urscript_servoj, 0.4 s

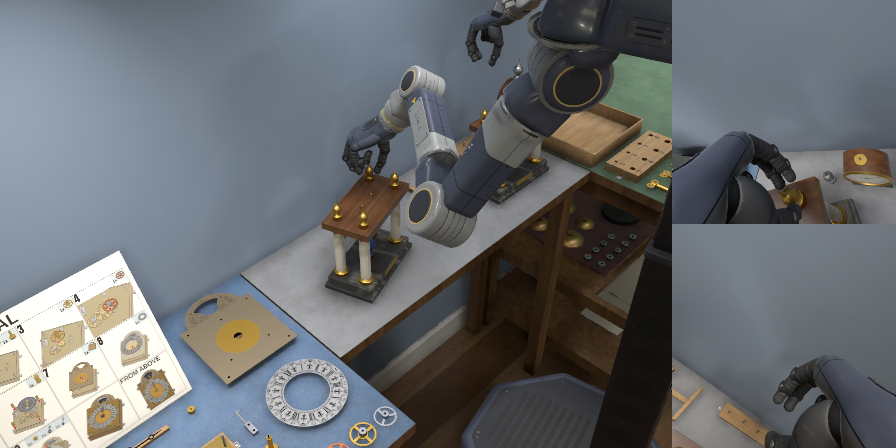R joints 75 85 -106 120 42 -62 70, 444 -282 1133, 0 -1 -100, 98 -18 1, 28, tips 15 25 125, 24 68 125, 6 68 125, -10 40 66, -21 39 59. L joints 34 36 -79 96 1 -89 70, 503 120 1039, 1 -1 -100, -92 -39 0, 21, tips 14 -29 124, 24 -65 125, 7 -65 125, -10 -40 65, -22 -40 59. Torso joints 794. Base. Camera -210 1108 1889, 49 -60 -63, -80 -59 -7
servoj([1.3045, 1.4836, -1.8487, 2.0955, 0.7292, -1.0839, 1.2224]) # right
rq_move(182) # right
set_thumb([0.015, 0.025, 0.125]) # right
set_index([0.024, 0.068, 0.125]) # right
set_middle([0.006, 0.068, 0.125]) # right
set_ring([-0.010, 0.040, 0.066]) # right
set_little([-0.021, 0.039, 0.059]) # right
servoj([0.6015, 0.6356, -1.3827, 1.6804, 0.0225, -1.5510, 1.2261]) # left
rq_move(199) # left
set_thumb([0.014, -0.029, 0.124]) # left
set_index([0.024, -0.065, 0.125]) # left
set_middle([0.007, -0.065, 0.125]) # left
set_ring([-0.010, -0.040, 0.065]) # left
set_little([-0.022, -0.040, 0.059]) # left
set_torso([0.794])
set_base([0.000, 0.000, 0.0000])

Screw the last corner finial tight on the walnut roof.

servoj([1.3068, 1.4834, -1.8490, 2.0966, 0.7295, -1.0824, 1.2217]) # right
rq_move(181) # right
set_thumb([0.015, 0.026, 0.125]) # right
servoj([0.5391, 0.6335, -1.3469, 1.6522, -0.0058, -1.6193, 1.3009]) # left
set_thumb([0.014, -0.030, 0.124]) # left
set_middle([0.007, -0.065, 0.126]) # left
set_little([-0.021, -0.039, 0.060]) # left
set_base([0.000, 0.000, 0.0002])
